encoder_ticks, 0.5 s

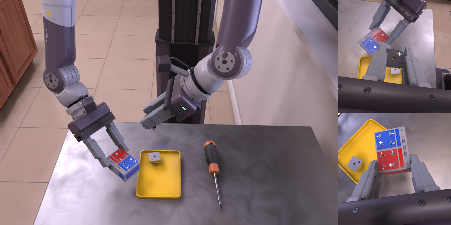R joints 13 63 47 51 -85 -41 -153, 549 -148 84, 43 58 -69, 80 -61 -1, 49. L joints -11 69 2 80 72 48 39, 521 -61 195, -2 -71 -70, -100 3 0, 28. Torso joints 938. Camera 1011 16 660, -74 -5 -67, -8 100 1
2191,2766,2583,2626,1079,1579,311,49,1922,2836,2076,2954,2863,2590,2495,28,938

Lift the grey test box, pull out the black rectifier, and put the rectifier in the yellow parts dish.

2143,2735,2731,2555,1461,1646,186,40,1922,2836,2076,2953,2863,2590,2495,0,938
